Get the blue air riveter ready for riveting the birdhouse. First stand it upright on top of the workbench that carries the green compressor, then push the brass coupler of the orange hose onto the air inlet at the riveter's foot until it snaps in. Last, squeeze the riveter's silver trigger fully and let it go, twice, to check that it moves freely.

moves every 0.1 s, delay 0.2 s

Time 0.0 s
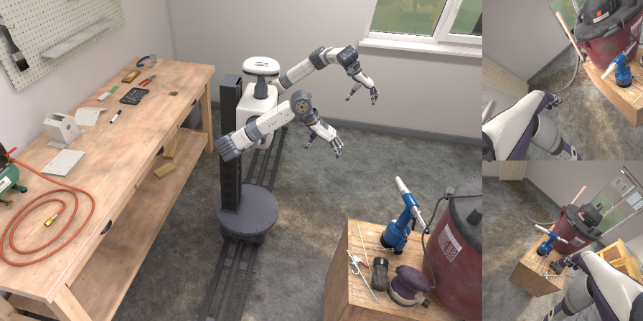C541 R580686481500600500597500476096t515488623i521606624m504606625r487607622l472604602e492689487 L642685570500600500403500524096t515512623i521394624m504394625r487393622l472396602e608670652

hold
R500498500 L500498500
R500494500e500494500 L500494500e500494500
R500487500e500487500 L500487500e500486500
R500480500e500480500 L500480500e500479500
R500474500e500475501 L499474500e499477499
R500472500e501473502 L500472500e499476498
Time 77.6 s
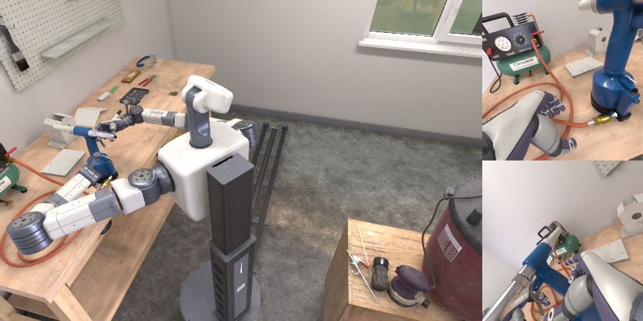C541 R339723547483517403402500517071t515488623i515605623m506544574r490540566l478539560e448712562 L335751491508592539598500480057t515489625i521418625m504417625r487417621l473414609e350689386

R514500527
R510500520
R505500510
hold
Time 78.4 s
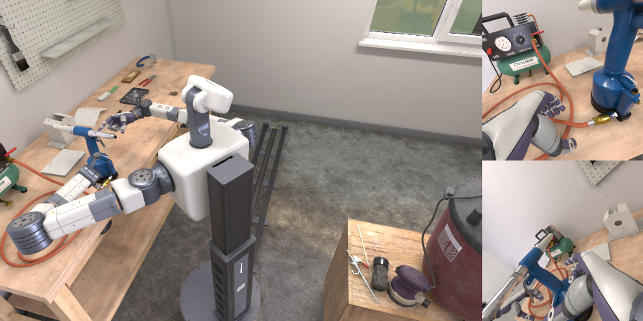C541 R346723559483517403401500517071t515488623i515605623m506544574r490540566l478539560e450710564 L335751491508592539598500480057t515489625i521418625m504417625r487417621l473414609e350689386

hold
hold
hold
hold
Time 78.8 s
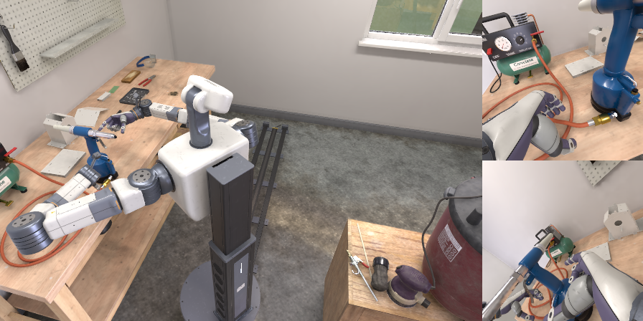C541 R346723559483517403401500517071t515488623i515605623m506544574r490540566l478539560e450710564 L335751491508592539598500480057t515489625i521418625m504417625r487417621l473414609e350689386

hold
hold
hold
hold
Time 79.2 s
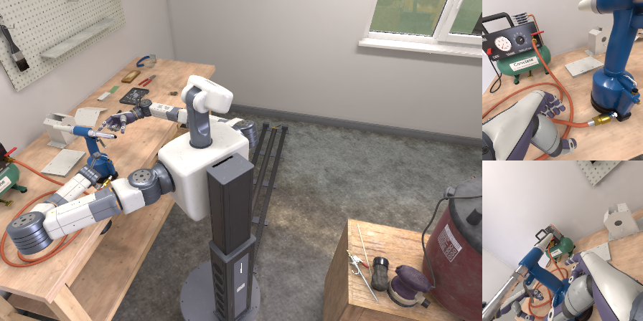C541 R346723559483517403401500517071t515488623i515605623m506544574r490540566l478539560e450710564 L335751491508592539598500480057t515489625i521418625m504417625r487417621l473414609e350689386

done
